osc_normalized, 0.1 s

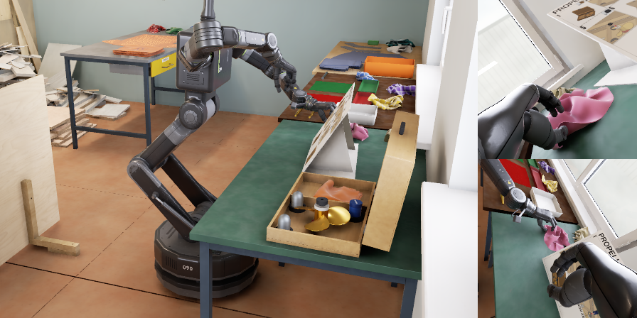R 378 -131 1042, 0 0 -100, 69 73 0, 20, tips 15 29 124, 23 64 126, 6 64 125, -10 40 66, -21 39 60. L 576 135 837, 62 -24 -74, -69 27 -67, 23, tips 15 -28 124, 23 -66 125, 6 -66 125, -10 -40 66, -21 -39 59. Base. Camera 799 -2237 1556, -26 90 -36, 96 28 2

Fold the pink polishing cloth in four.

[0.000, 0.000, 0.000, 0.000, 0.000, 0.000, 0.58, 0.000, 0.000, 0.000, 0.000, 0.000, 0.000, 0.000, 0.000, 0.000, 0.000, 0.000, 0.000, 0.000, 0.000, 0.000, -0.006, 0.005, 0.003, 0.000, 0.000, 0.000, 0.60, 0.000, -0.009, 0.003, 0.000, 0.009, 0.000, 0.000, 0.009, 0.000, 0.000, 0.000, 0.000, 0.000, 0.000, 0.000, 0.000, 0.000, 0.000]
